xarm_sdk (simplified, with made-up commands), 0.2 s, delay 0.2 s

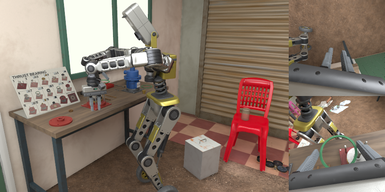R 329 -238 184, -42 69 -59, 86 51 -1, 107. L 500 330 181, 0 0 -100, 100 1 0, 24. Base. Camera 709 1414 591, -38 -87 -31, -92 40 0
right.set_servo_cartesian([329.5, -237.7, 183.8, -179.3, -53.7, 120.4])
right.set_gripper_position(828)
left.set_servo_cartesian([500.1, 330.1, 181.4, -179.7, -0.1, 90.5])
left.set_gripper_position(184)
base.move(0.0, 0.0, 0.0)

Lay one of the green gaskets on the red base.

right.set_servo_cartesian([388.7, -208.8, 168.6, -179.6, -53.7, 120.0])
right.set_gripper_position(807)
left.set_servo_cartesian([500.4, 330.4, 182.3, -179.8, -0.1, 90.5])
